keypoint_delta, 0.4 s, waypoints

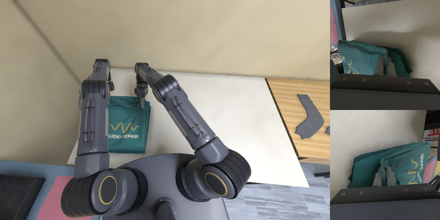R -137 695 449, -5 81 -58, -6 -58 -81, 9. L -361 694 481, -4 83 -55, 6 55 83, 6. Base. Camera 784, 0 86 52, 100 0 0

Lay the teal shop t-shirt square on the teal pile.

R500501500500498497501504504 L501500502498499498499504505 B499500500
